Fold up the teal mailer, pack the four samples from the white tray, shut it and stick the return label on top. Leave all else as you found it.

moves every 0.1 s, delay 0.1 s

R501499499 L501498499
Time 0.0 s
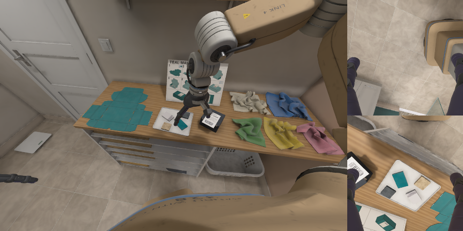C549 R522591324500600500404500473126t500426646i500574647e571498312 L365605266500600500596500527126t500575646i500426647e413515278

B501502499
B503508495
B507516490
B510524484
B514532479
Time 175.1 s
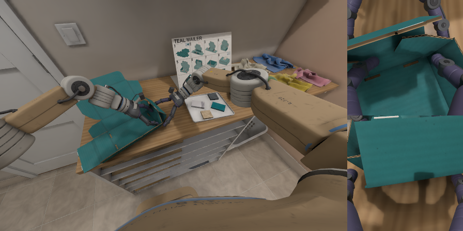C549 R484607346423550461455500589126t500424645i500575646e558547318 L477605340563574524536500407074t500545646i500455647e407550276

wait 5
R501497496
R502497495
hold
R501498497
hold
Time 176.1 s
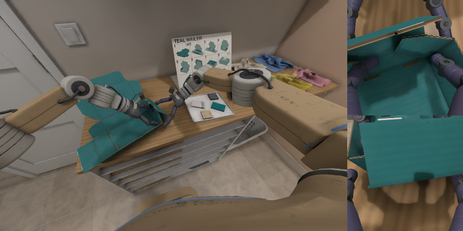C549 R484606346423550461455500589126t500424645i500575646e559547318 L477605340563574524536500407074t500545646i500455647e407550276

hold
hold
hold
Rt500501501i500499501
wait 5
R509495502t500504500i500496500 L492489495
R518491508501500499500t500512500i500488500 L483481491
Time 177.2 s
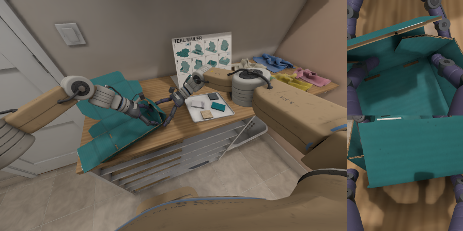C549 R486606347423550461455500589126t500426646i500573647e559547318 L476604340563574524536500407074t500545646i500455647e406550275

R519482511503499497500t500511500i500488500 L473479487497498501500
R514474509505498494500t500510499i500489499 L468485483494497501500
R509468507507498491500t500507500i500489500 L463492479491495501500
R505464506508498490500t500506500i500489500 L458496476489494500500
R500466502509497489500t500505500i500488500 L458500476489494501500e476491484
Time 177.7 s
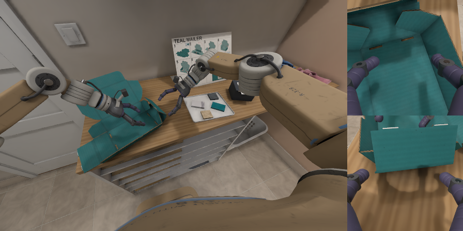C549 R492594353430562464453497588096t500442646i500554647e560534320 L459598332560577520543491410074t500545646i500455647e394547269

R494468498509497488500t500506500i500488500 L460503476491495501500e477491486
R488474493510497488500t500507500i500488500 L463507478494497501500e479495484
R483477488510497488500t500508500i500495500 L464510478496499502500e481497484
R478482483510497488500t500508500i500495500 L466513479497500502500e482496483
R474487481510497488500t500508500 L469514481
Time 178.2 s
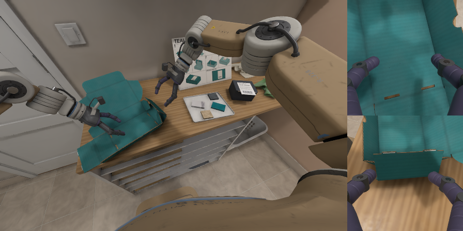C549 R484581350449582475446492584070t500454646i500540647e553518317 L437603320557581515548483414074t500545646i500455647e381544259

R473493480509497489500t500508500 L475516486499500501500
R474499480509497489500i500486498 L482517493
R477508481510497489500i500499500 L491512497
R479516482510497488500
R484523484509498489500
